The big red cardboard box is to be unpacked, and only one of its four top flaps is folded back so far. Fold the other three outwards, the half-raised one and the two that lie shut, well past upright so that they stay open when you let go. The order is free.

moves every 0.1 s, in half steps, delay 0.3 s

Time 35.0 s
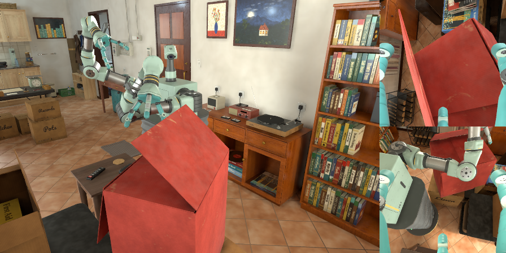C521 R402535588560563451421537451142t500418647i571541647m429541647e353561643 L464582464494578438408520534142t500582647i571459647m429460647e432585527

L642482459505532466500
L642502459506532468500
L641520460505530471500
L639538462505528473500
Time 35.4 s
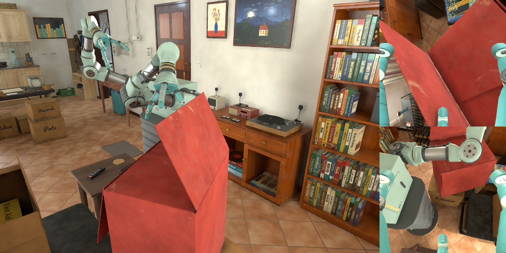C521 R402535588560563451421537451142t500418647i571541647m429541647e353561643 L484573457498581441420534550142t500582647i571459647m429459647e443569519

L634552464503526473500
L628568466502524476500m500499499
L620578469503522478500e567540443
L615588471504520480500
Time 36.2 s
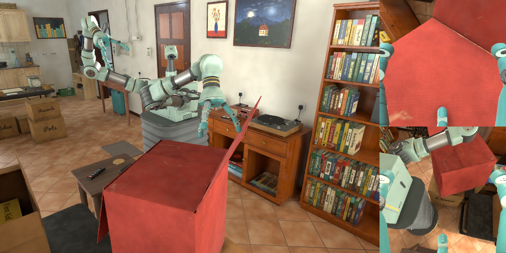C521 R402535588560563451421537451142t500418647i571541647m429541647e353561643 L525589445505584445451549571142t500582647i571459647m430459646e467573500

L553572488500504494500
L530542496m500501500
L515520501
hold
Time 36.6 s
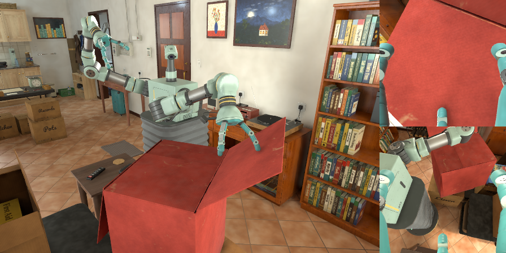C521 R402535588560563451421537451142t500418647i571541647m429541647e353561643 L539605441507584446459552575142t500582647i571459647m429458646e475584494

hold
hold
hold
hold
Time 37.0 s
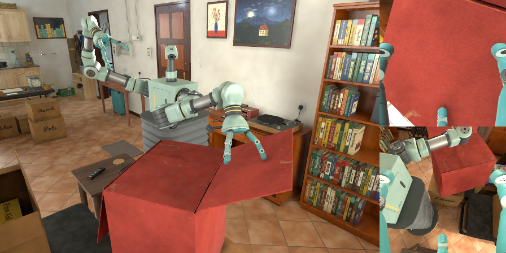C521 R402535588560563451421537451142t500418647i571541647m429541647e353561643 L541609441508584446460553575142t500582647i571459647m429459646e476587493

hold
L498496505
hold
hold
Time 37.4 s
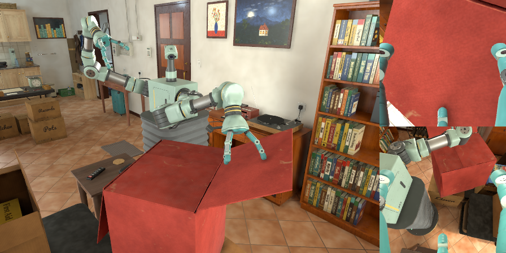C521 R402535588560563451421537451142t500418647i571541647m429541647e353561643 L541610441508584446460553575142t500582647i571459647m429459646e476587493

hold
hold
L496496512503506497500
L493498522506512492500
L487498534511520482500
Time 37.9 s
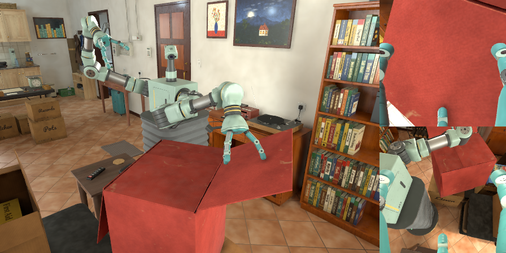C521 R402535588560563451421537451142t500418647i571541647m429541647e353561643 L541610441508584446460553575142t500582647i571459647m429459646e476587493

L484500544513526476500
L482500551517530471500
L479502554519532470500
L479502556519532468500
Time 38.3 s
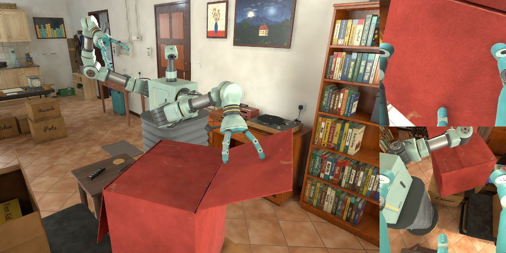C521 R402535588560563451421537451142t500418647i571541647m429541647e353561643 L540610444509585448468552579142t500582647i571459647m429459646e473585495

L479502556519532468500
L479502556519532468500
L479502554519532470500
L479504554519532470500
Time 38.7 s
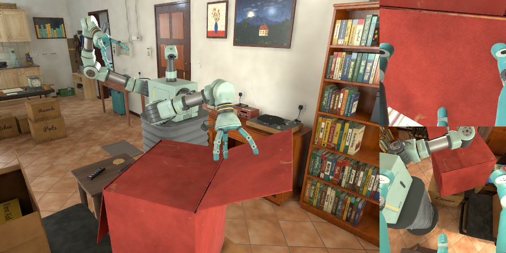C521 R402535588560563451421537451142t500418647i571541647m429541647e353561643 L537611452515588454491547588142t500582647i571459647m429459646e465584498

L479504556519532470500
L479504556519532468500
L479504556519532468500
L479504554519532468500
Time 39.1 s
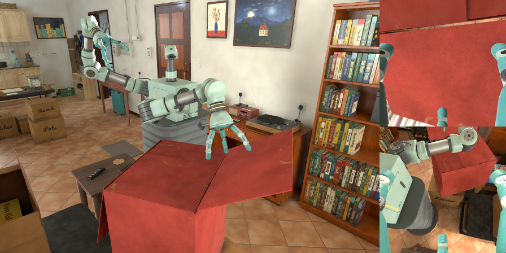C521 R402535588560563451421537451142t500418647i571541647m429541647e353561643 L533612460522589460515538591142t500582647i571459647m429459646e458584503

L479504554519532470500e444518541
L479504556519532470500e444516545
L479504556519532470500
L480510553519530470500
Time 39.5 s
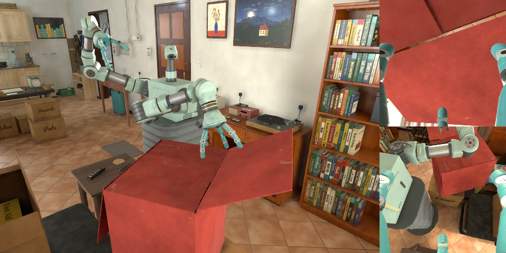C521 R402535588560563451421537451142t500418647i571541647m429541647e353561643 L530613469531588464536524590142t500582647i571459647m429459646e449587508

L483514548516528473500
L487524536512520479500
L493532522508512487500
L498528511
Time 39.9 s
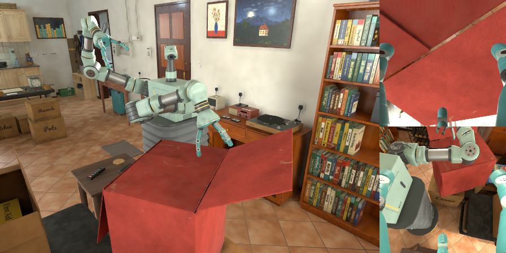C521 R402535588560563451421537451142t500418647i571541647m429541647e353561643 L527614476538586466552510585142t500582647i571459647m429459646e443588513

hold
hold
hold
hold
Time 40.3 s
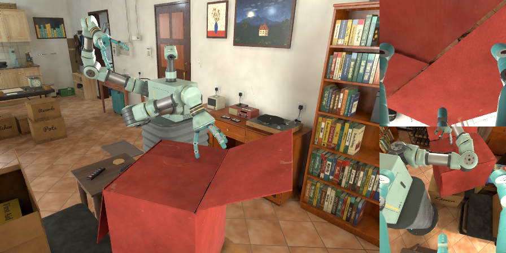C521 R402535588560563451421537451142t500418647i571541647m429541647e353561643 L525618480544584467560499580142t500582647i571459647m429459646e439596518

hold
hold
L503498501
L504498501
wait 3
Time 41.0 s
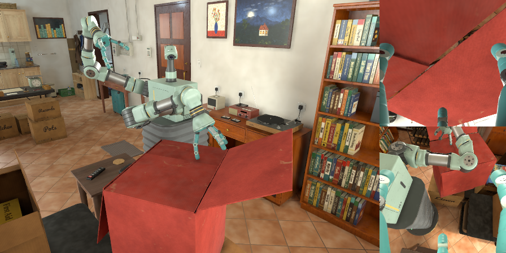C521 R402535588560563451421537451142t500418647i571541647m429541647e353561643 L525619481544584468560499580142t500582647i571459647m429459646e439596517

hold
L501500502
L501506502
L501510502
L503512501
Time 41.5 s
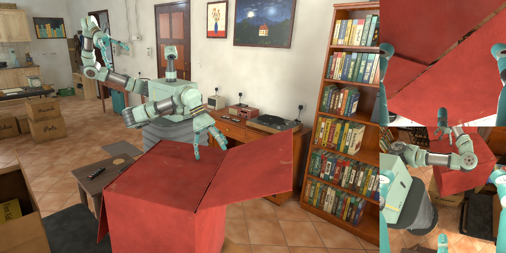C521 R402535588560563451421537451142t500418647i571541647m429541647e353561643 L526619480544584468560499580142t500582647i571459647m429459646e439596517

L503514501
L503514501
L503498501
hold
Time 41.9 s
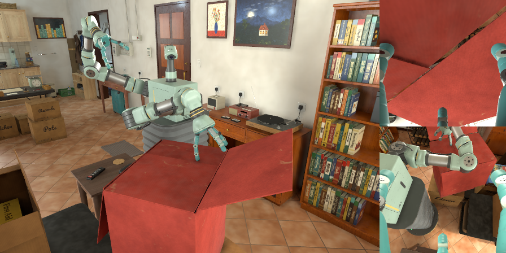C521 R402535588560563451421537451142t500418647i571541647m429541647e353561643 L526621480544584468560499580142t500582647i571459647m429459646e439598517

hold
hold
Li501500500
hold
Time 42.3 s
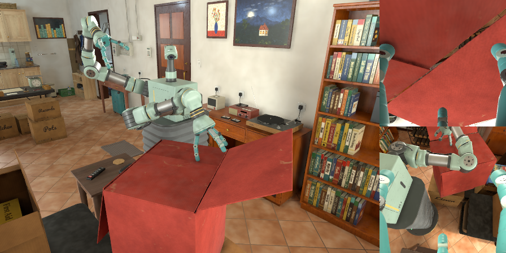C521 R402535588560563451421537451142t500418647i571541647m429541647e353561643 L526621480543584468560500580142t500582647i571459647m429459646e439598517

hold
L501498496
L495498487
L493498481
L493498479
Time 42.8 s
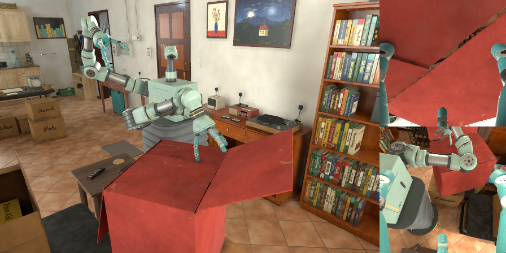C521 R402535588560563451421537451142t500418647i571541647m429541647e353561643 L526621480543584468560499580142t500582647i571459647m429459646e439598517

L495492485
L499484490
L500464494i499497499
L500444494i498496499
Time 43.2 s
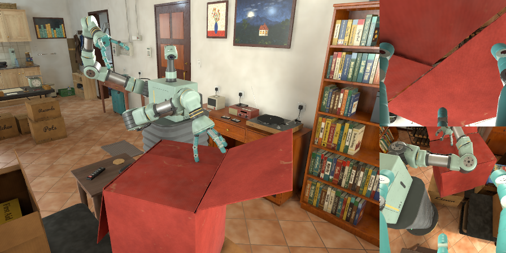C521 R402535588560563451421537451142t500418647i571541647m429541647e353561643 L525621478544584468560499580142t500582647i572460647m429459646e439599517

L497426492
L496414489
L497418486i497494500
L497428486
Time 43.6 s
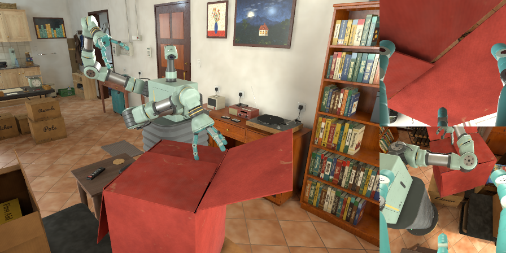C521 R402535588560563451421537451142t500418647i571541647m429541647e353561643 L524615476544584468561499579142t500582647i573463646m429459646e439593517

L501450497i497493500
L506472513i497492500
L508488518i497492500
hold
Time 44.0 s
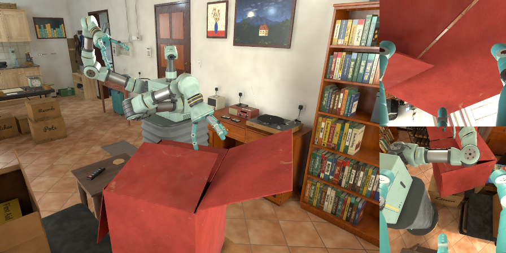C521 R402535588560563451421537451142t500418647i571541647m429541647e353561643 L523603475544584468561498579142t500582647i572462646m429459646e440584517

L505496509i499498500
Li501503500
Li502505500
hold
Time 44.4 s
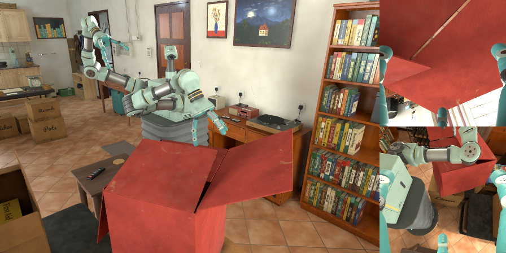C521 R402535588560563451421537451142t500418647i571541647m429541647e353561643 L524601476544584468561499580142t500582647i569454646m429459646e440582517

Li501502500
hold
L504502505497496503500
L508506510494488508500
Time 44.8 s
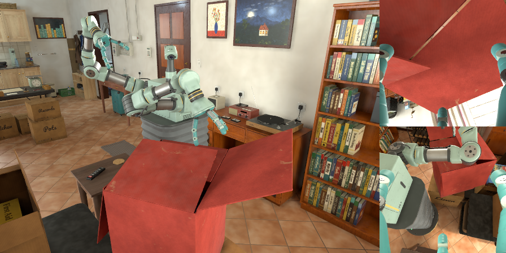C521 R402535588560563451421537451142t500418647i571541647m429541647e353561643 L524601477544584468560499580142t500582647i571459646m429459646e440582517

L510514518490478514500
L514522523488470519500
L516526526484464522500
L518530528483460525500
L519530529482458527500e512508485
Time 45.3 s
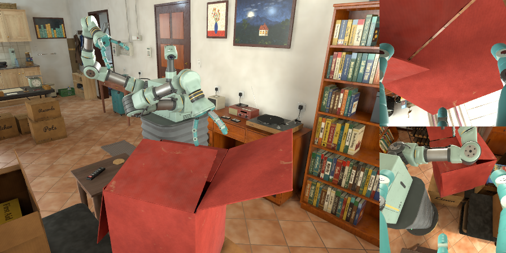C521 R402535588560563451421537451142t500418647i571541647m429541647e353561643 L525603478542585468555505584142t500582647i571459646m429459646e441583516

L517530530482456527500
L516532526484458527500
L514536523485462524500
L507548508488472519500
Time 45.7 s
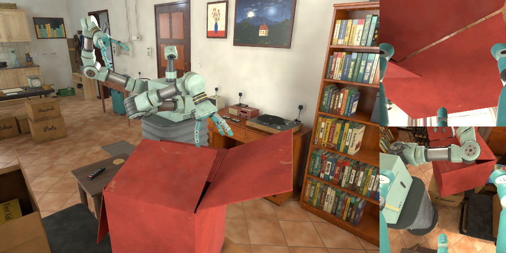C521 R402535588560563451421537451142t500418647i571541647m429541647e353561643 L527608482537587469534519592142t500582647i571459646m429459646e444584514

L499556490491482512500
L491534474495490510500
L485490463496492512500
L480440454492490520500
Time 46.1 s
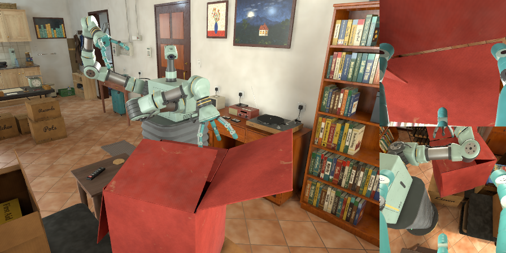C521 R402535588560563451421537451142t500418647i571541647m429541647e353561643 L529614485532589468512529595142t500582647i571459646m429459646e446588511

L476406449488488525500
L471390436487486530500
L465386423488486532500
L458394409488486532500
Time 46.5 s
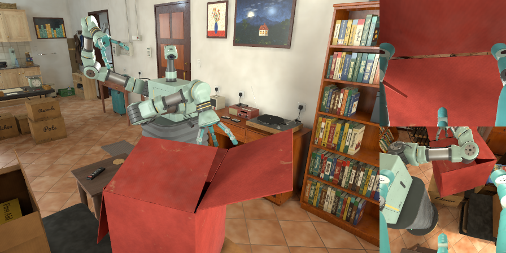C521 R402535588560563451421537451142t500418647i571541647m429541647e353561643 L526613478527590467505533594142t500582647i571460647m429459646e448584510

L449406397488486532500i500499500
L442426387487486530500e535470486
L435444381485486531500i500499500e533492480
L429466376485486531500
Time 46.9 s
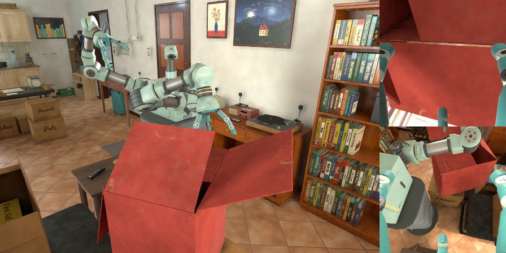C521 R402535588560563451421537451142t500418647i571541647m429541647e353561643 L520596466515592463491539592142t500582647i571460647m429459646e453570510

L426482373485488531500
L424502374487488530500i501499500
L424518374488488527500
L426536378488490525500
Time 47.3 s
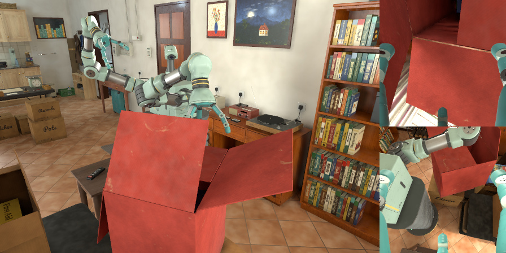C521 R402535588560563451421537451142t500418647i571541647m429541647e353561643 L510588449505591458479542588142t500582647i571459647m429459646e457569507

L427552381488490525500
L429566387490492525500e554586460
L432574390489492523500
L438580395490492520500
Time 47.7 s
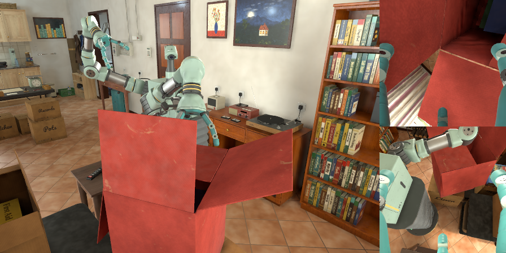C521 R402535588560563451421537451142t500418647i571541647m429541647e353561643 L497590426494588452465543583142t500582647i571459647m429459646e467582498

L442586400489492518500i500501500
L451580415492494513500
L462568435493496509500
L477544459494498506500
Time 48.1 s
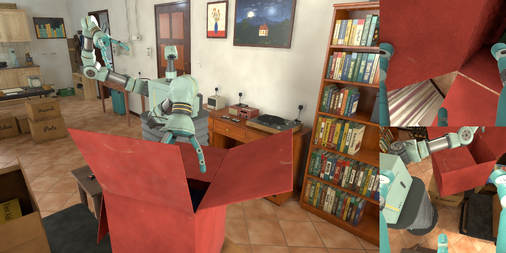C521 R402535588560563451421537451142t500418647i571541647m429541647e353561643 L486602408486584448457542580142t500582647i571458647m429459646e475591493

L489522481
hold
hold
hold
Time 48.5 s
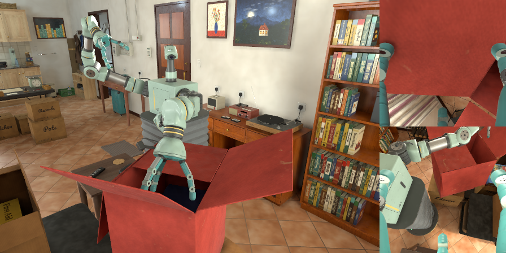C521 R402535588560563451421537451142t500418647i571541647m429541647e353561643 L480613397483582446452541578142t500582647i571459647m429459646e478593492

hold
hold
hold
L501496508
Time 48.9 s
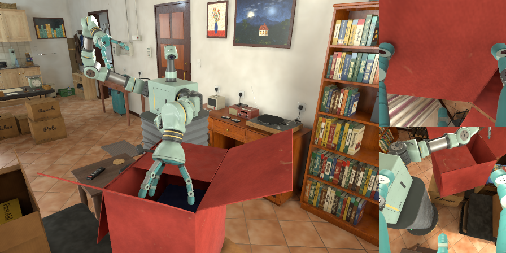C521 R402535588560563451421537451142t500418647i571541647m429541647e353561643 L480614396483582445452542577142t500582647i571459647m429459646e478594492

hold
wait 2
L494498519504508501500
L486500532511516500500
L473504552517526500500
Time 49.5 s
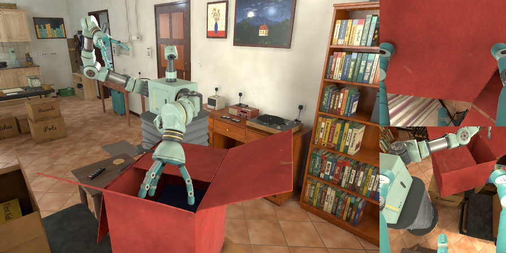C521 R402535588560563451421537451142t500418647i571541647m429541647e353561643 L480614396483582445452542577142t500582647i571459647m429459646e478594492

L464506566524534502500
L459508576527538503500
L456508581529542505500
L455508583531542504500
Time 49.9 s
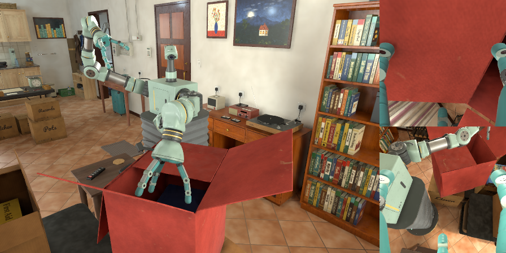C521 R402535588560563451421537451142t500418647i571541647m429541647e353561643 L476615402477585453461536585142t500582647i571459647m429459646e477594493

L455510583531544504500
L455510583531544504500
L455510583531544504500e484472510
L453508584531542504500e475456513
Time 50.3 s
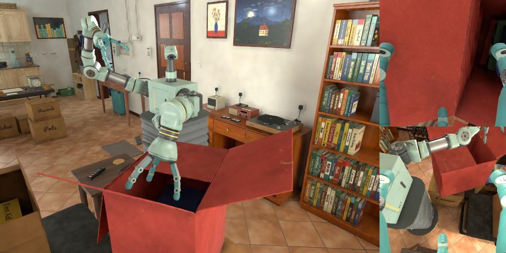C521 R402535588560563451421537451142t500418647i571541647m429541647e353561643 L469617415467591474481520596142t500582647i571459647m429459646e476593493

L453510584531542504500e471446519
L453518584529542503500e471452514
L457528578526540502500e477464512
L470542559520530502500e482486510
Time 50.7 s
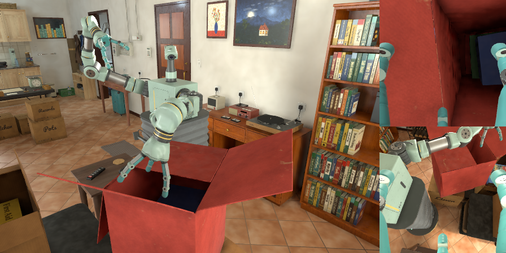C521 R402535588560563451421537451142t500418647i571541647m429541647e353561643 L461620427461592498504504600142t500582647i571459647m429459646e473587495

L483548538513518500500e489502504
L494538519
hold
hold
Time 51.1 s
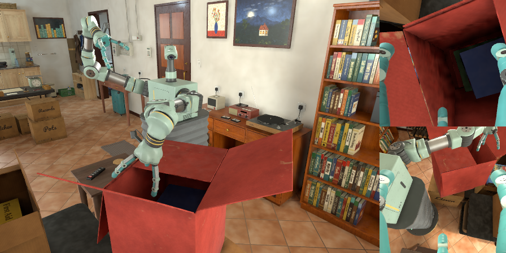C521 R402535588560563451421537451142t500418647i571541647m429541647e353561643 L455626437461591516522492597142t500582647i571459647m429459646e468583497

hold
hold
hold
hold
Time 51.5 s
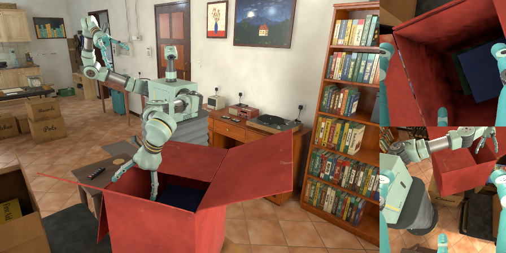C521 R402535588560563451421537451142t500418647i571541647m429541647e353561643 L455629438461591518523491597142t500582647i571459647m429459646e468584497

Le504518494
L502498506
L503512509e495536498
L505532515e484544503
L508554523e472554510
L510566528e465554514
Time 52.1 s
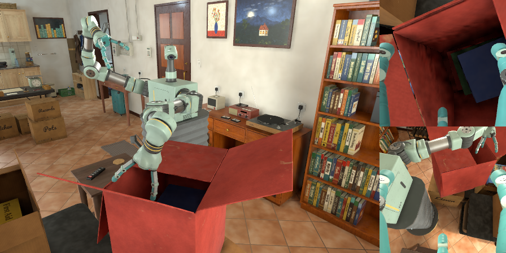C521 R402535588560563451421537451142t500418647i571541647m429541647e353561643 L455629438462591517523491597142t500582647i571459647m429459646e468586497

L510566535498502501500e462554518
L512556536496500501500e457542523
L514518533493498498500e458522525
L513468525488496496500e461484526
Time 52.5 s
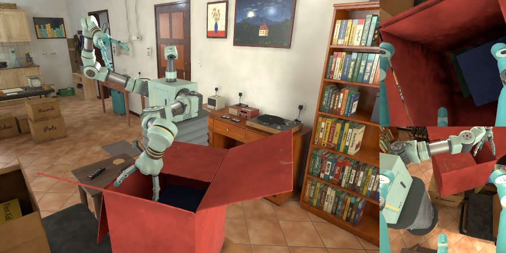C521 R402535588560563451421537451142t500418647i571541647m429541647e353561643 L456637441461591517523491597142t500582647i571459647m429459646e462593499

L510414518482494491500
L510382518477492489500
L513362525473490488500t500504498
L516354533471488489500t500505498
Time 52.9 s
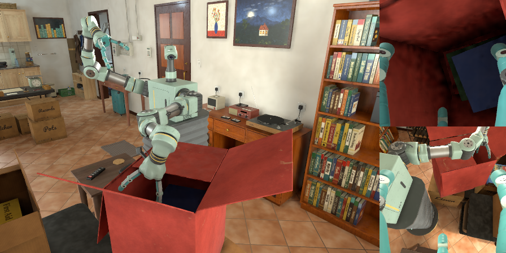C521 R402535588560563451421537451142t500418647i571541647m429541647e353561643 L458640444462591513522495597142t500579648i571459647m429459646e455592503

L517354543471488489500t500506498
L520356550473488488500t500507497
L524360557473490490500
L526366563475490490500t500504498
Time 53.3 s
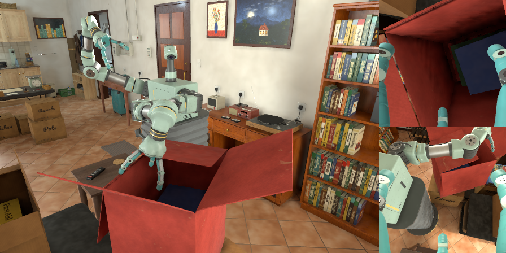C521 R402535588560563451421537451142t500418647i571541647m429541647e353561643 L459620446467594498517508598142t500579648i571459647m429459646e448579510

L529372570476490491500t500502499
L531378578478490491500
L535384587478492491500t500499500
L537392595480492492500
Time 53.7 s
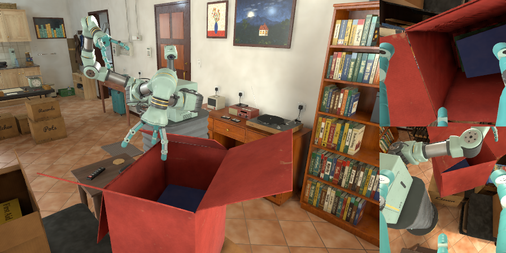C521 R402535588560563451421537451142t500418647i571541647m429541647e353561643 L463598455473595483512521597142t500585645i571459647m429459646e443567521

L540400603483494493500t500499501
L542408608485494495500
L545420611487494494500t500499501
L546430613490496495500
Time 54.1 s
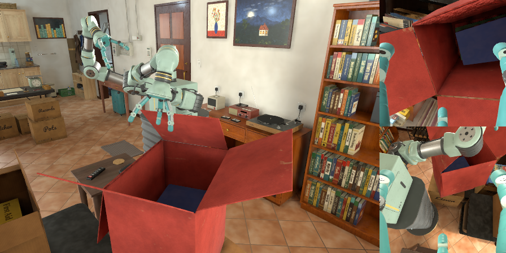C521 R402535588560563451421537451142t500418647i571541647m429541647e353561643 L468583466477593471509532594142t500584645i571459647m429459646e440558530

L542446602494496496500
L536460585497498497500
L524478557
L515488531
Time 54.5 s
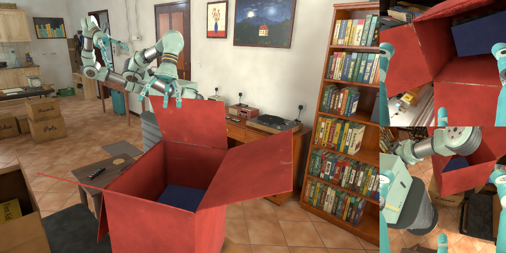C521 R402535588560563451421537451142t500418647i571541647m429541647e353561643 L475568485482591462507540592142t500582647i571459647m429459646e438545547

hold
L505498502500500500500
hold
L503498501
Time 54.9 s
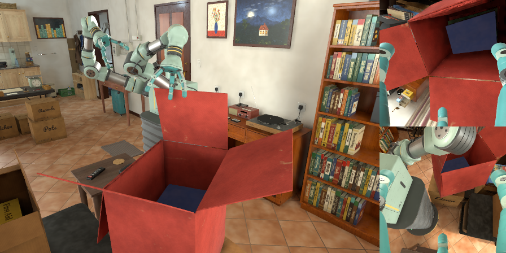C521 R402535588560563451421537451142t500418647i571541647m429541647e353561643 L478564494483590461507541591142t500582647i571459647m429459646e438542552

L506492498
L516478486500496500500
L534458469500494500500
L558436452500490500500
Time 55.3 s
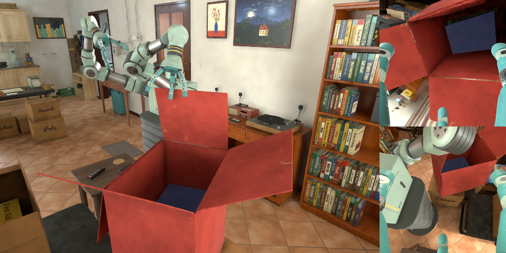C521 R402535588560563451421537451142t500418647i571541647m429541647e353561643 L478564494483590461507541591142t500582647i571459647m429459646e438542552

L580422443499486498500
L602418446498484494500
L620426456499484490500
L632442473498484488500
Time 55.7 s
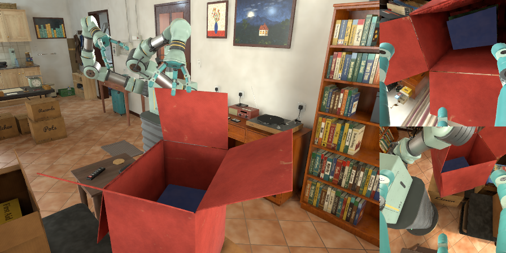C521 R402535588560563451421537451142t500418647i571541647m429541647e353561643 L485556488485591460503540591142t500582647i571459647m429459646e445537546

L643460490497484484500
L647480508496486482500
L647498521495488480500
L645514532495490480500e547496465
